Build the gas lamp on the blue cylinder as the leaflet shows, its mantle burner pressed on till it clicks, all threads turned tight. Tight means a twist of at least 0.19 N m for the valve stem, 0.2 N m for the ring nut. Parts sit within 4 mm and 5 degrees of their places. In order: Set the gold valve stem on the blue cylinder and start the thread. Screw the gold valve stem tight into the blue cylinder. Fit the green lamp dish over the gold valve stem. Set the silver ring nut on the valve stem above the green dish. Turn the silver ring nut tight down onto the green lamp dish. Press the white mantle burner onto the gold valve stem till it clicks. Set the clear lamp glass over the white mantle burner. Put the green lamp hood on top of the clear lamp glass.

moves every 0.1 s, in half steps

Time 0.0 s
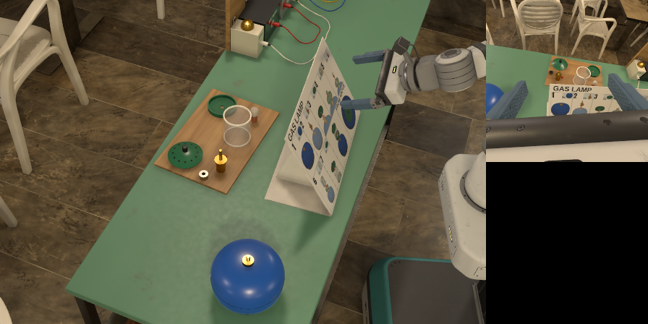C550 R560733504422550538529475592110e694685507

hold
B502500495
B509500481
R498500500 B517499461
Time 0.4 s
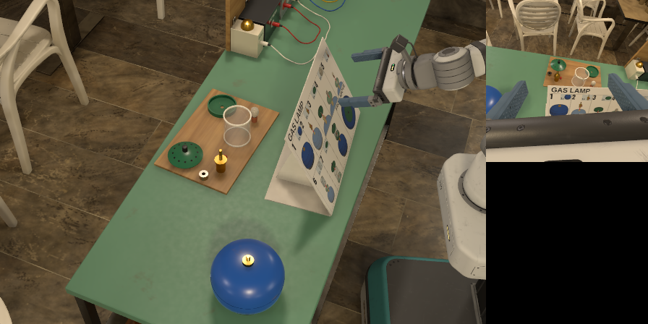C550 R558732507423550539531475592110e692685507

R495502503 B524499442
R499500502 B528500426
R501500502 B530499415
B529499412
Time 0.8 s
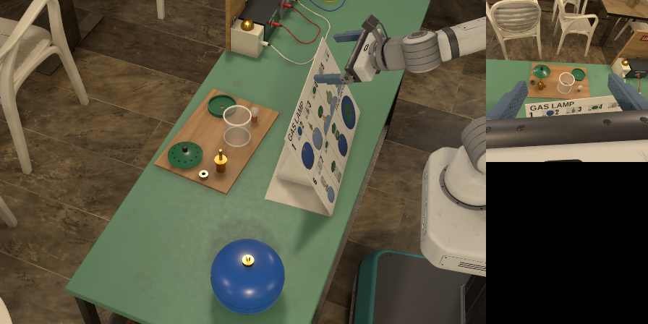C550 R548733527429550550543475587110e682685507

B524499416
B518498428
B510498448
hold
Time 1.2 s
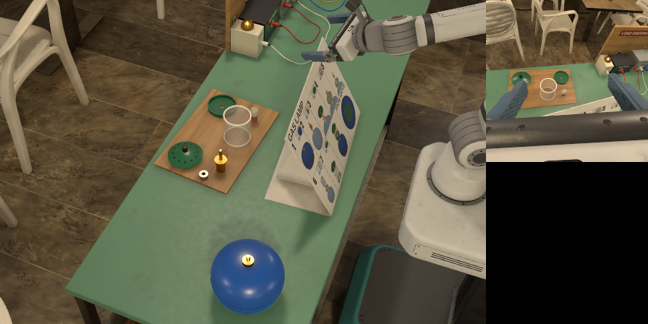C550 R546733543437550559555475580110e675685506

R504498495
R501498497
hold
hold
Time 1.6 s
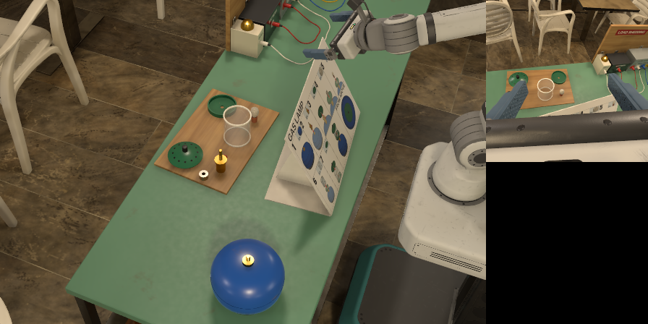C550 R547732544437550560556475579110e675685506

R499500498
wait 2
R500500500
hold
R493508500499500498500 B500500500
R481526499499500494500
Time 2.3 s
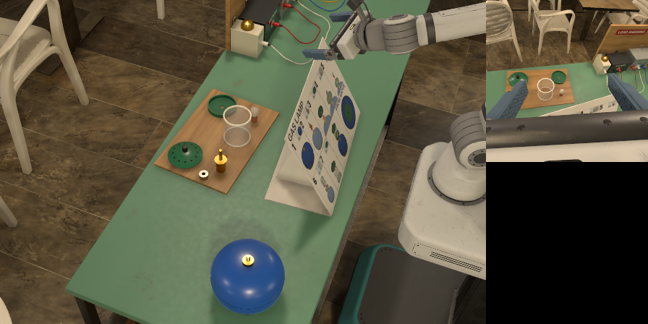C550 R546733544438550560556475579110e674685506

R467546498491506489500
R457564497480514489500
R447576496472524491460
R442584496465530492460
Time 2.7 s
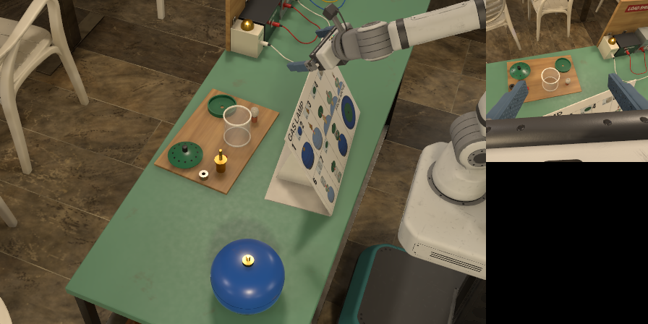C550 R537746543448562558562481576110e657682507

R440588496461534492460
R440586496462538494500
R440586496465540495460
R439586494465540495500
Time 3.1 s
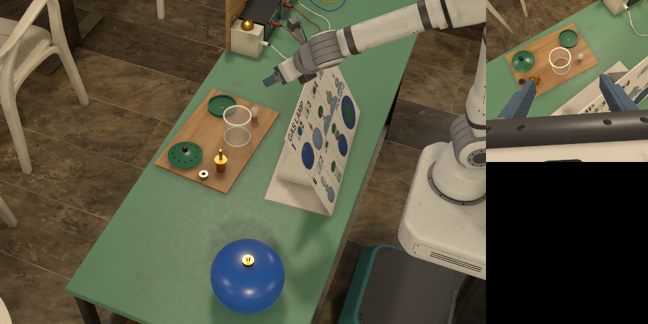C550 R524765542466580550580497559082e630682508

R439586494466542497500
R440584493466544497500
R440584493467544498500
R440584493467542498500
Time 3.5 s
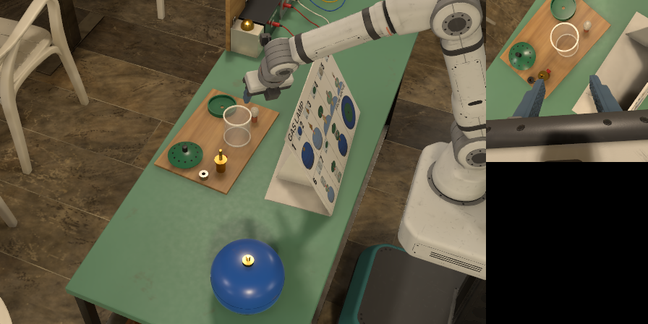C550 R511783540483592536595506530060e605690511

R439586491467542498500
R439586491468544497500
R441586490469546499500
R444588491469544499500
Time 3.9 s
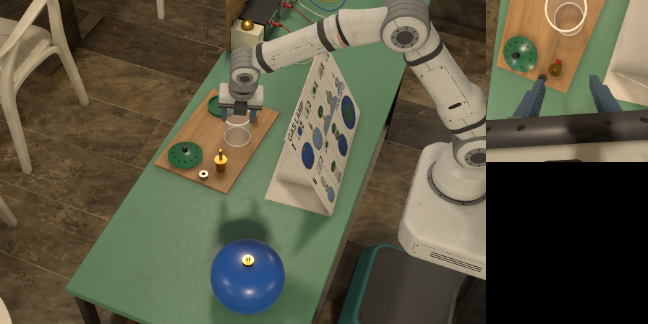C550 R498802538494598517600507495060e584703517

R451584491473538497500
R459578493477530497500
R470562496485520497500
R483546498494508497500
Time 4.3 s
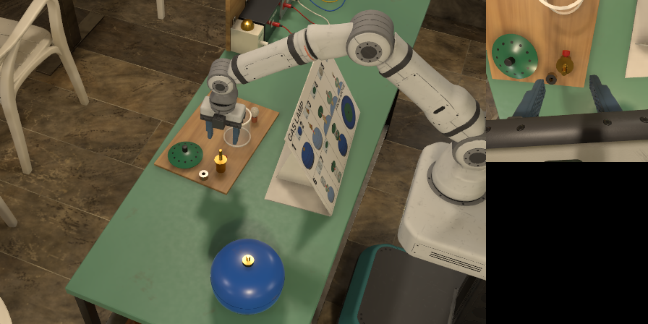C550 R489819537499600501596501471060e571717522

R492528498
R496510498500500500500
R500500500
hold
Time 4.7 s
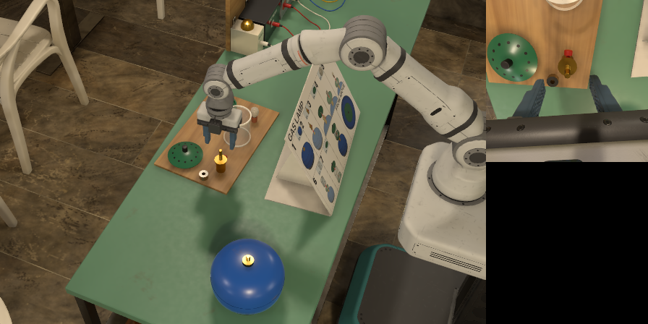C550 R488823537500600500596500471060e568720522

hold
R502516499
R502532499
R501544497
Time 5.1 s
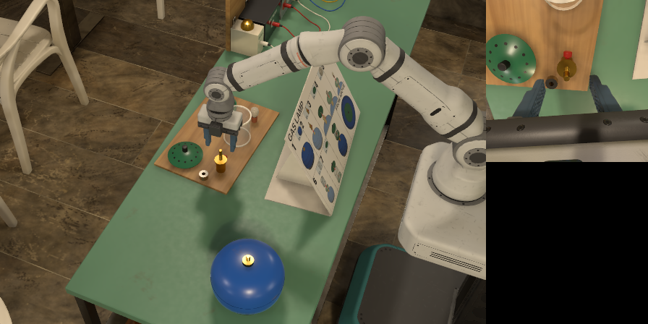C550 R488826537500600500596500471060e567721522

R501546497
R502546499
R500544500
R500538500
